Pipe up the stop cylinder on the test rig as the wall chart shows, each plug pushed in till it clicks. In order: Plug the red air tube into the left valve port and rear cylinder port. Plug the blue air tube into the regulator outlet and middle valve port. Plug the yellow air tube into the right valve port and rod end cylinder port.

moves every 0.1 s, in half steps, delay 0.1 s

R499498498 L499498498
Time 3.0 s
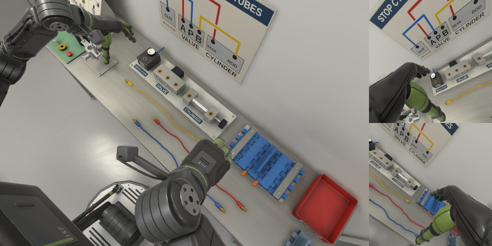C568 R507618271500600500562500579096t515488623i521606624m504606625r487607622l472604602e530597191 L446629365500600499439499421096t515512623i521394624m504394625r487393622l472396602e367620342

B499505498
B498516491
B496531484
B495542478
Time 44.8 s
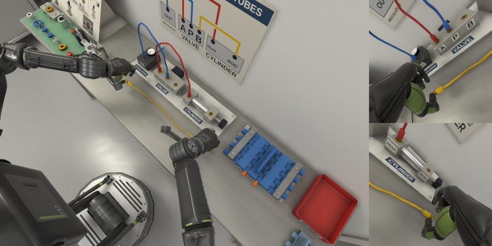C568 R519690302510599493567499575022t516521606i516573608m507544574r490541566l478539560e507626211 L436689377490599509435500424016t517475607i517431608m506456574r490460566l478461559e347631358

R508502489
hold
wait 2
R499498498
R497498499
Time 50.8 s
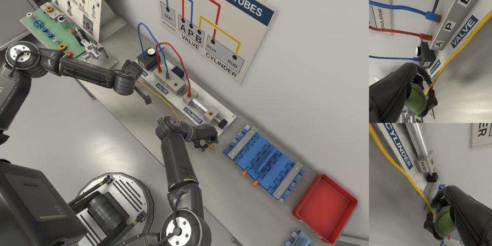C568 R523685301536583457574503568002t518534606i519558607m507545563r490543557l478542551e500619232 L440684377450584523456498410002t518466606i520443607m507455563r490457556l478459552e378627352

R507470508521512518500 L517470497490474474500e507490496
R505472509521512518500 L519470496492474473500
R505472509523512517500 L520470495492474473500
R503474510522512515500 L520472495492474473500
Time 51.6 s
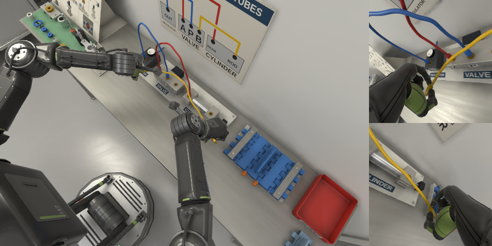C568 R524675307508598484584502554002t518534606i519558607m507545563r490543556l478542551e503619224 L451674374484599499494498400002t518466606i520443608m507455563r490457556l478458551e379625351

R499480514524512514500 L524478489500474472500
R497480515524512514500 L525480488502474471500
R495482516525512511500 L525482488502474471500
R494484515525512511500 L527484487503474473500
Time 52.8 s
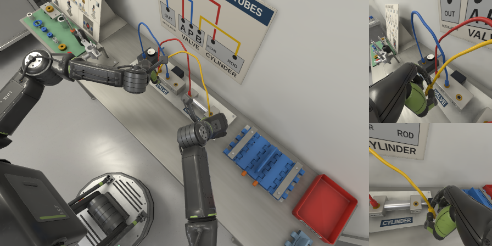C568 R521671321486590540596501530002t517534606i519558607m507545563r490543556l478542551e506627217 L473670367539589522551499414001t518466606i520443608m507455563r490457556l478458551e392629345

R488508520526512506500 L533508481516474475500
R488508523526510506500 L533508481517474477500
R490508524526510506500 L533508486518474479500e553516459
R495508524525512504500t501509496i502490494 L533508493517476481500e547514457
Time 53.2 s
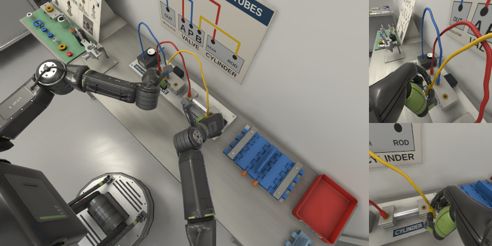C568 R519673327486580558598501521002t517534606i519558607m507545563r490543556l478542551e507632216 L482672364547578541566500425001t518466606i520443608m507455563r490457556l478458551e402633338

R505510525523510503500 L530508504516478484500
R513510527520508503500 L527508515515480485500
R519508526517508502500e500516512 L524510523513484486500e535534460
R521508525516508500500e498506508 L523508524514486488500e532540459
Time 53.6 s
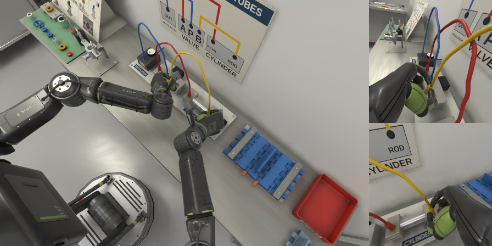C568 R522675333489570571599501514002t518534606i519557607m507545563r490543556l478542551e507637219 L488674368548567557577499436001t518466606i520443608m507455563r490457556l478458551e410638330

R515506519512506500500e497516515 L514506517509488492500t502488495i501513493e525532463
R507502512507504501500 L508502509506492494500t502486493i501514491e521518472
R502500503 L502500503l500500499
R498494501 Lt501490496i502510494m500499499r499500499
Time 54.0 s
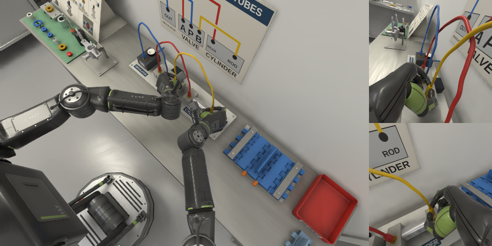C568 R525677336491566575599501511002t518534606i520557607m507545563r490543556l478542551e506640221 L491675371546562563581499441001t519466606i519443608m507455563r490457556l478458551e414643324

L496496500
hold
hold
hold
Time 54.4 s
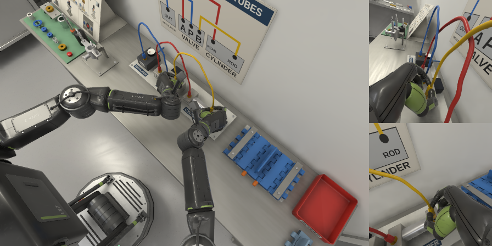C568 R525676336491566575599501511002t518534606i520557607m507545563r490543556l478542551e506640221 L491675371547562563581499441002t519466606i518443608m507454562r489457555l478458550e414642325

R498498501 L496498500
R497500502
hold
hold
hold
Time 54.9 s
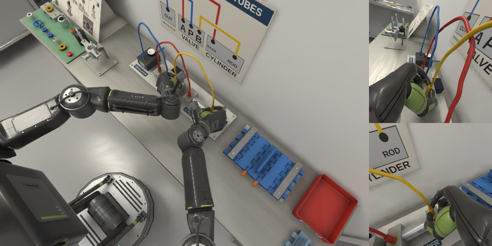C568 R525677336491566575599501511002t518534606i520557607m507545563r490543556l478542551e506640221 L491675371547562563581499441002t519466606i519443608m507454562r489457555l478458550e414642325

R497498499503500498500 L496502500508500502500
R497502499509500495500 L494506501516500507500
R500506500510500497500 L494510501517500509500e507528484
R500508500510500497500 L495510498516500507500
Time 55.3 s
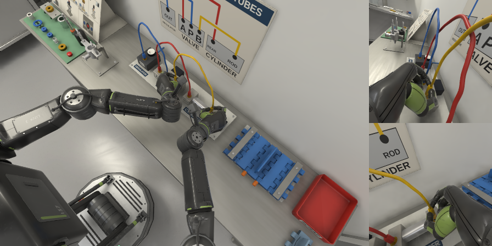C568 R525677337492563577599498511002t518534606i520557607m507545563r490543556l478542551e506641221 L491676371544559567581506441002t519466606i519443608m507454562r489457555l478458550e415644324

R500508500 L495512498t501489495i502511493m500501501
R495512498 L496512500t501490496i502510494
R496506500 L497506499e507516492
R496506500 L497504499e507516492
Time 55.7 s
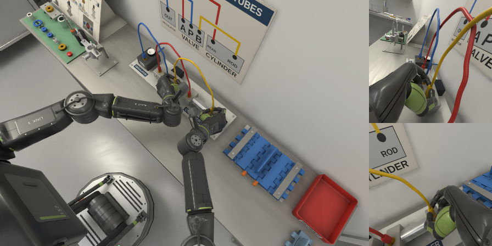C568 R525679337493560580599497511002t518534606i520557607m507545563r490543556l478542551e507644220 L490679371543557570580512442002t519466606i518443608m507455563r489457555l478458550e415649322

L497504499500500500500
R496504500t502511495i502488492 L497504499t501488494i503512492
Rt502514494i502486491 Lt501486493i503514491
Rt502516492i503484489 Lt501484491i504516489
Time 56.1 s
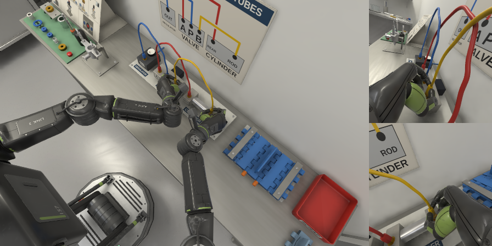C568 R525680337493560580599497511002t518534606i518557607m507545563r490543556l478542551e507644220 L490680371543557571580512442001t519466606i519443607m507455563r489457555l478458550e415650322

Rt502518491i504482488 Lt501482490i504518488
Rt503520489i505481486 Lt502480488i505519486
R496502500i504480485 L499502498t502479487i505520485
R495506498 L499508498
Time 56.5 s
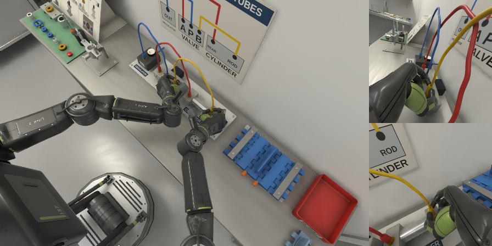C568 R525680337493560580599497511001t518535606i518558607m507545563r490543556l478542551e507644220 L490680371543557571580512442001t519465606i519443607m507455563r489457555l478458550e415650322

R495512498 L498514497t501479488
R495518498 L498520497
R493522499 L498522497
R492528498 L500526496
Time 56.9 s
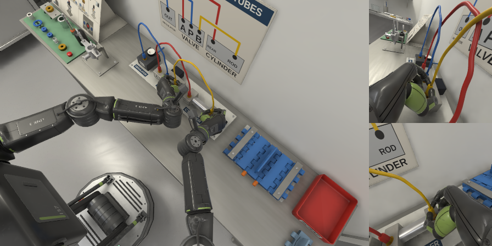C568 R525681336494559580599496511001t519535606i519558607m507545563r490543556l478542551e506646220 L490681371543556571581512442001t520465606i519443607m507455563r489457555l478458550e415651321

R493530499 L500530496
R493528499 L501528497
Lt499480488i504520486
hold
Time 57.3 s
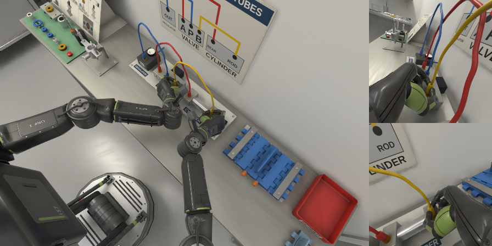C568 R525683336494559580599496511000t520536605i519558607m507545563r490543556l478542551e506647220 L490683371543556571581512442000t522464605i519443608m507455563r489457555l478458550e416652320

hold
hold
Rt499518491i504479484
hold
R494508501 L497508499
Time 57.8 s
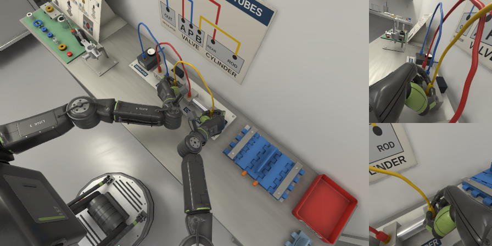C568 R525683336494559580599496511000t520536605i519558607m507545563r490543556l478542551e506647220 L490683371543556571581512442000t522464605i519443608m507455563r489457555l478458550e416652320

R497494502 L497496502
R497490502i504478483 L497492502
Ri504479484
Rt499513494i503482487m500501499r500501499 Lt499483489i503519487
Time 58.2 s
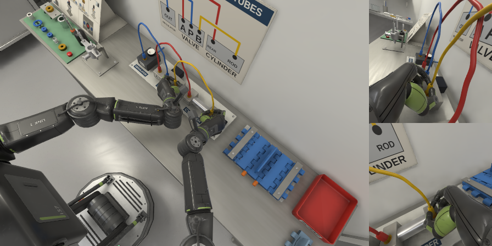C568 R525683336493560579599497511000t519536606i519558608m507545563r490543556l478542551e506646220 L490683371543557570580512442000t521464605i519443608m507455563r489457555l478458550e415652321

Rt499511495i503484488 Lt499487493i503515491m500499499r500499499l500499499
Rt500513494i504482487 Lt498492496i501511494
Rt500516492i504481485 Ll501500500
Rt501518490i505479483
Rt501519490i505478482 L494496501
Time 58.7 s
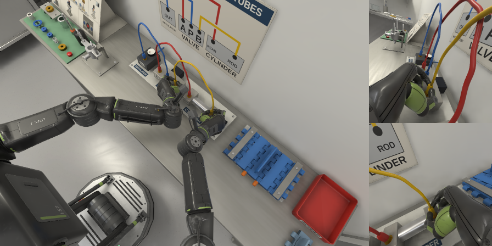C568 R525682336493560580599497511001t518536606i518558608m507546562r490544556l478542551e506646220 L490682371543557570580512442001t520465606i518443608m507454562r490456555l478458550e415651321

hold
Lt500489494m500500501r500500501l500500501
Lt500487493i503513492
Lt500484491i503515490
R497496499t500512494i503485490 Lt500490495i502510494
Rt500502499i500497498 Lt500498499i500502499m500500499r500500499
R497498499t500498500i500502500 L494498501t500502500i499498500
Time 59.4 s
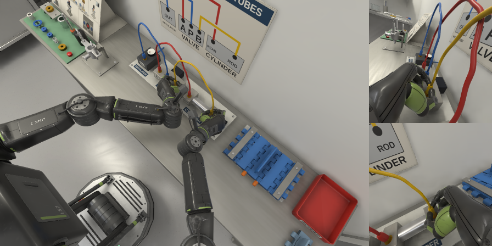C568 R525682336493560580599497511002t518535606i518558608m507546562r490544556l478542551e506646220 L490682371543557570580512442002t520465606i518443608m507454563r490456556l478458551e415651322

R499500498t500496500i500504500 L496500500t500504500i499496500
R498500497t500493501i500509500m500499502r500499501l500499501 L495500498t500507500i499491499m500501502r500501501l500501501
R497500495t499491501i499508499m500498506r500497503 L494500497t498509500i499491499m500501506r500503503
R496496489t499495501i499505500m500498507r500499505l501498505 L491496491t497506501r500502504l501501503
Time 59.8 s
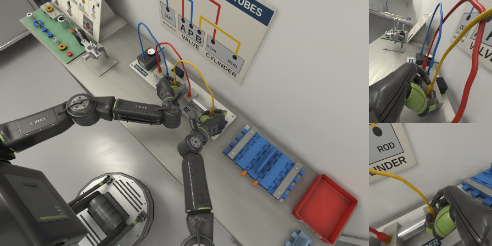C568 R525682336493560580599497511010t518530607i518564608m507545563r490543556l478542551e506646220 L490682371543557571580512442010t520471606i518437608m507455563r490457556l477459551e415652322

R496492477t499498500m500498507r500498505l500499504 L484490479t498501500i500498500m500500506r500502507l501502506
R494486464497498499500t500499499i500502500m499500506r500499506l501499506 L474484471499502503500t499500500i500498500m500500506r500501506l501501504
R489480451493496495500r500499505 L464480468500506509500t499500500
R483476445487496493500i500501500m500501503r500500504l501499503 L454478471498510517500m499501504r500500502l501500502e467486544
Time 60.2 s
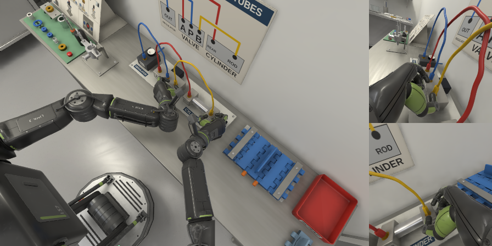C568 R524680329493562578599496512016t517526606i517569608m506543573r490540564l479540558e508644212 L485680366543558569579514440016t518475606i517431608m507456572r490460563l478460556e411651328

R479476443479494491500e504462459 L446478473498516524500r500500502e461476549
R478476444475490489500t499492501i499509500l500500501e501456461 L442476478495520528500t499508501i499491500r500500502l500500502e458444551
R479472445474490487500t498488505i498513505l500500501 L439474481494520531500t498513505i498487505m500500501l500500502
R478466444473490488500t498488505e497480483 L439468481495520532500e463406532
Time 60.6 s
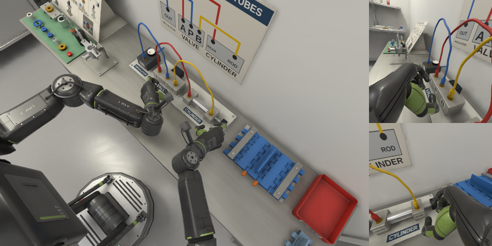C568 R521676317494573568598491518022t517521607i517573608m507544574r490541566l479539559e508638205 L475676361540566563568524431022t517479607i517427608m506457574r490460565l478460558e404645336

R480458445474490490500e496464468 L439462481495520532500e463398523
R480456445475490489500e493454467 L438454484495520532500e457416522
R481454446475492489500 L441456485495520532500e457434517
R482458455476492490500 L449458487495516528500e464440509
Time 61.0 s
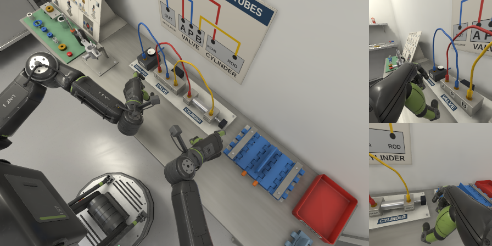C568 R517667303498586551595486528036t515512611i515582613m507544574r490541566l479539560e507628196 L461667356532578554546537420036t515488611i515418613m506456574r490460566l478461559e392623344

R487468468483494494500 L462470489496512521500e472454504
R493480479491496496500 L478482494498508513500e482470501
L490492499
hold
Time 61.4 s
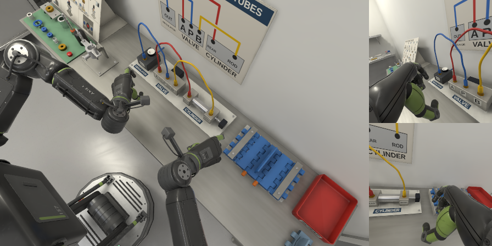C568 R516663298499590544593485532036t515512611i515582613m507544574r490541566l479539560e506625193 L456663354527582551537540416036t515488611i515418613m506456574r490460566l478461559e388616344

hold
hold
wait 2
L499498498
hold
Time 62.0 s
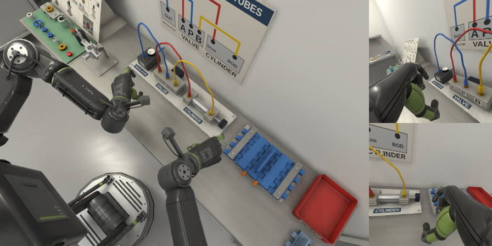C568 R516663298499590544593485532036t515512611i515582613m507544574r490541566l479539560e506625193 L456663354527582551537540416036t515488611i515418613m506456574r490460566l478461559e388616344

hold
hold
L497498499
hold
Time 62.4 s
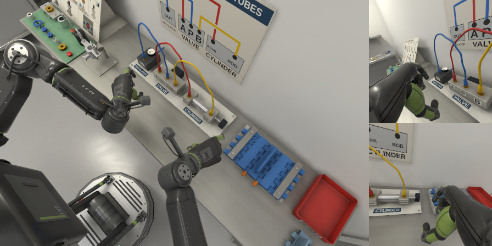C568 R516663298499590544593485532036t515512611i515582613m507544574r490541566l479539560e506625193 L456663354527582551537540416036t515488611i515418613m506456574r490460566l478461559e388616344

hold
hold
hold
hold
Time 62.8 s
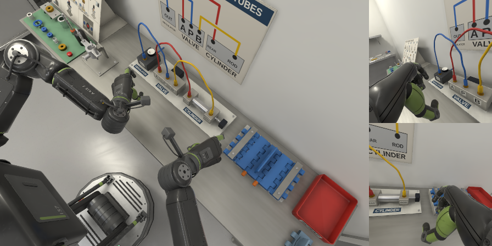C568 R516663298499590544593485532036t515512611i515582613m507544574r490541566l479539560e506625193 L456663354527582551537540416036t515488611i515418613m506456574r490460566l478461559e388616344

done
